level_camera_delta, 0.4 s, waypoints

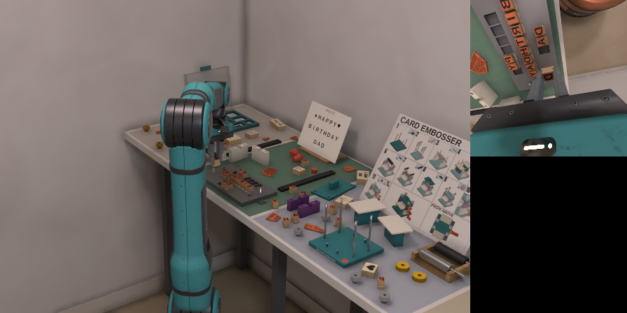R -60 1012 2210, 0 100 0, -82 0 -57, 19. Camera 1904, 0 41 91, 100 0 0

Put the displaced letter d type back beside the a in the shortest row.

R520535477499501499481
